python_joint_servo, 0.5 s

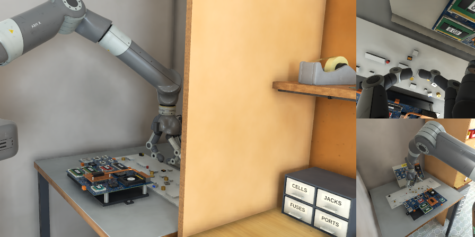R joints -3 59 -39 83 26 63 36, 650 -235 50, 0 2 -100, -21 -98 -2, 13, tips 0 -19 158, 30 125 157, 0 17 160, -30 125 157. Torso joints 780. Base. Camera -464 -777 437, 90 40 -18, 41 -91 4
arm.servo_j([-0.046, 1.031, -0.681, 1.445, 0.459, 1.106, 0.624])
arm.gripper.move(0.013)
arm.move_thumb(0.000, -0.019, 0.158)
arm.move_index(0.030, 0.125, 0.157)
arm.move_middle(0.000, 0.017, 0.160)
arm.move_ring(-0.030, 0.125, 0.157)
torso.move(0.780)
base.move(0.000, 0.000, 0.000)

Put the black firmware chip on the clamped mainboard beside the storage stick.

arm.servo_j([-0.064, 1.068, -0.702, 1.408, 0.488, 1.128, 0.747])
arm.move_thumb(0.000, -0.019, 0.157)
